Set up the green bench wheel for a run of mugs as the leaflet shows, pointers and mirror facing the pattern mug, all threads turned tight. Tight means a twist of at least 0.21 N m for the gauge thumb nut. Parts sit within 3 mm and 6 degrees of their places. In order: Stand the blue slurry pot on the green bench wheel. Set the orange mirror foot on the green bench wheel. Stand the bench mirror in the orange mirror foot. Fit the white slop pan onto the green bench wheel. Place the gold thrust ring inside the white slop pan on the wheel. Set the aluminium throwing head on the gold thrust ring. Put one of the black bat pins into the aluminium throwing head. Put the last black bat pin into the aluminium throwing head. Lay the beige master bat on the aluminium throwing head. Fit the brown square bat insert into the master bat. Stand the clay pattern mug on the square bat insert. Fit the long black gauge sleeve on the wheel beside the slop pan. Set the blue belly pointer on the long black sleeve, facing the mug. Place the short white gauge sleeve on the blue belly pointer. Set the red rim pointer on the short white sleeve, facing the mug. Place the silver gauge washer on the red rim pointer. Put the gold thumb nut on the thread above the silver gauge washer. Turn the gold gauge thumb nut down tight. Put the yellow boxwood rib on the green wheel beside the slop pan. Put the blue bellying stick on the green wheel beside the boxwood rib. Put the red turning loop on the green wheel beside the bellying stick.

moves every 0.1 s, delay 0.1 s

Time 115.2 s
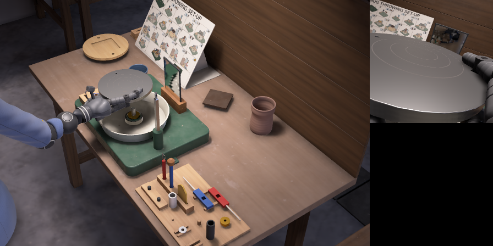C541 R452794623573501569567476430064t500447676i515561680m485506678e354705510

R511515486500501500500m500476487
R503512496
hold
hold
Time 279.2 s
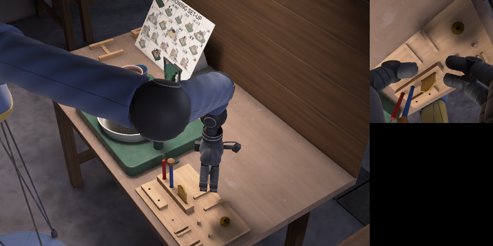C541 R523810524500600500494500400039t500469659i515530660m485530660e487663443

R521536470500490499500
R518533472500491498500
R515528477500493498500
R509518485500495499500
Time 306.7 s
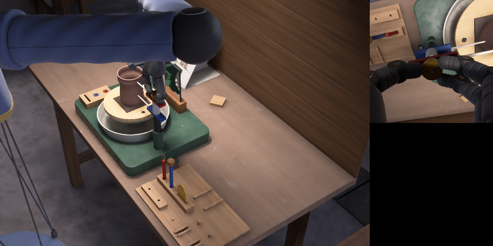C541 R476768590501600501493499600020t500476658i515519659m485520660e504651492

R498499501500546500500e500505497
R498498501501546500500
R497498501501547500500t500508497i500495499m500493498e499505496
R498499501500547500500
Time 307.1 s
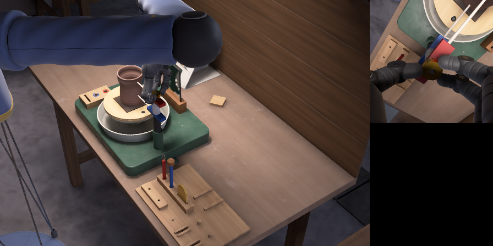C541 R476768590501600501559499580020t500477658i515519660m485520660e504652491

R498499501500538500500t500504498i500497499m500496498
R498499501500519500500t500501500i500500499m500499500
R498499501500505500500t500498500i500502500m500501500
Rt500497500i500503500m500503500
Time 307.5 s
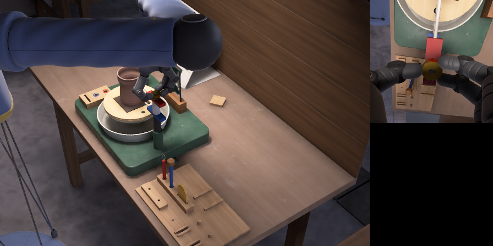C541 R476768590501600501578499562022t500475659i515519660m485520660e504654491

Rt500496500i500504500m500504500
R498499500t500495501i500507500m500507500
Rt500497500
Rt500499500
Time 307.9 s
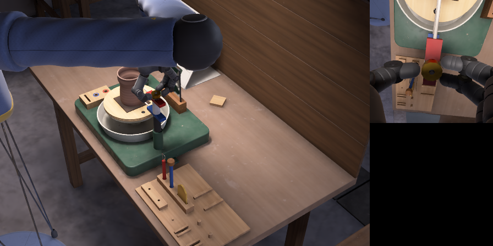C541 R476768590501600501578499563034t500470659i515526660m485527660e504654491

hold
hold
R498499500500491500500
R499499500500473500500e499497499
R499498500500459500500
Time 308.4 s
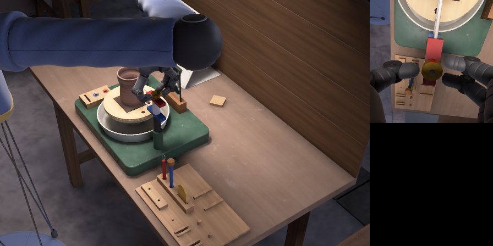C541 R476769590501600501565499576034t500471659i515527660m485528660e504653491

R499498501500454500500
R499499500500453500500e499497498
R499498500500453499500
R499498501500454499500
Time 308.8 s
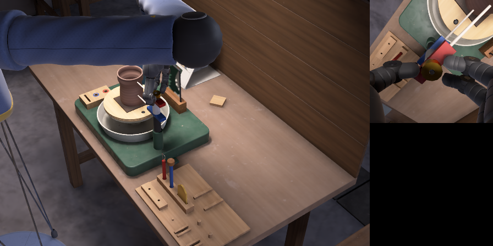C541 R476768590501600501501499600034t500471659i515527660m485528660e504651492

R499499501500454500500e499496500
R499499500500453500500
R499498500500453499500
R498498500500453499500e499496500
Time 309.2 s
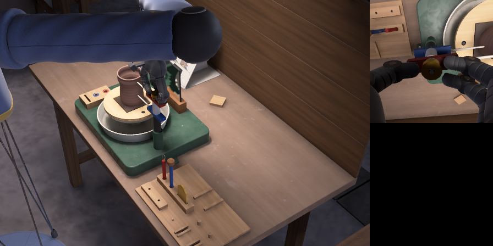C541 R476768590501600501436500577034t500471659i515527660m485528660e504650492

R499498501499453500500
R499498502500452500500
R499499501500451500500e499496500
R499499500500451499500
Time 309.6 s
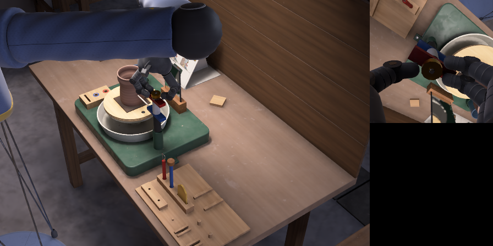C541 R476768590500600501403500524034t500471659i515527660m485528660e503647493

R498499501500452499500
R498499501500452500500e499496500
R498498501500452500500
R498498501500451499500
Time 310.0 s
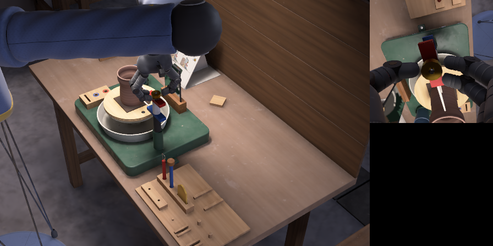C541 R476768590500600501412501453034t500471659i515527660m485528660e503645494

R498499500500451499500e500498498
R498499500500452500500
R498498501500452500500e499496499
R498499501500452500500
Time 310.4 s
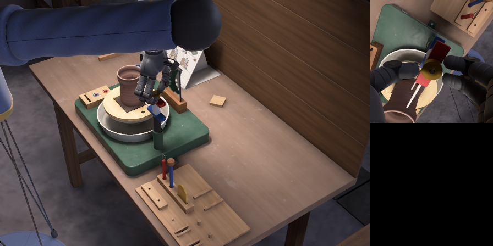C541 R476768590500600501466501406034t500471659i515527660m485528660e503643495

R498498501500451499500e499495500
R498498500500451499500
R498498500500452500500e499496499
R498499499500452500500
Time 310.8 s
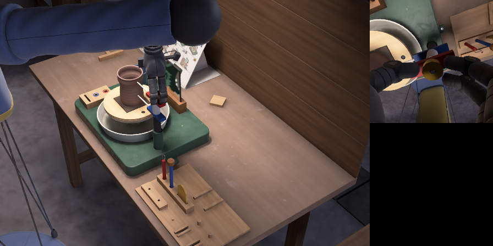C541 R476768590501600501538500407034t500471659i515527660m485528660e503640496

R498499500500451500500e499496499
R498499500500451500500
R498498501500452499500
R498498500500452499500e499496499
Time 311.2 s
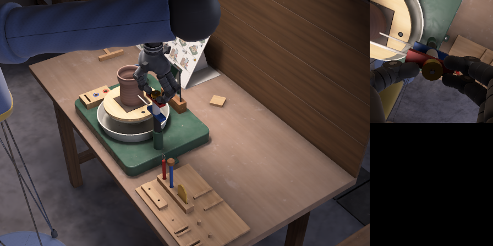C541 R476768590501600501594500465034t500471659i515527660m485528660e502638496

R498499499500453500500
R498499499499468500500
R499499500500487500500
R499498501
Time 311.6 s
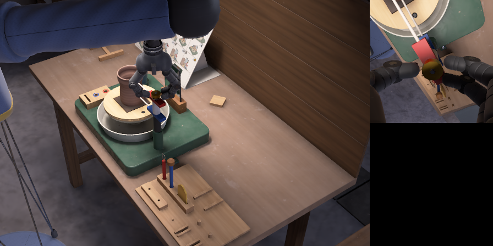C541 R476768590501600501599499511034t500471659i515527660m485528660e502637497

Re499498499
hold
hold
Rt500505500i500498500m500497499
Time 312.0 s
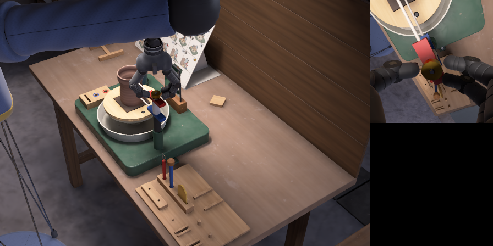C541 R476768590501600501599499511034t500471659i515527660m485528660e502636497

Rt500507500i500495500m500494499
Rm500495500
Rt500499500i500495500m500495500
Ri500495500m500495500
